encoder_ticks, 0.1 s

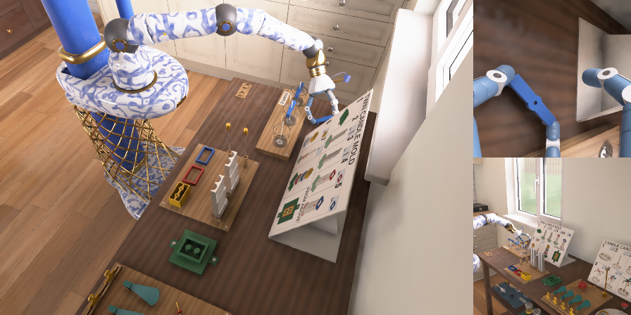R joints -34 77 0 40 128 -61 -19, 731 237 42, 54 -47 -70, -31 -88 35, 83, tips 0 -53 147, 39 22 147, -43 26 147. Torso joints 511. Base. Camera 847 -653 849, -30 55 -78, 88 48 0
1666,2922,2046,2505,3504,1359,1831,83,0,-53,147,39,22,147,-43,26,147,511,0,0,2048

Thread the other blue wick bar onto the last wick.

1663,2829,2020,2638,3501,1433,1824,66,0,-47,146,36,20,146,-37,22,146,511,0,0,2048
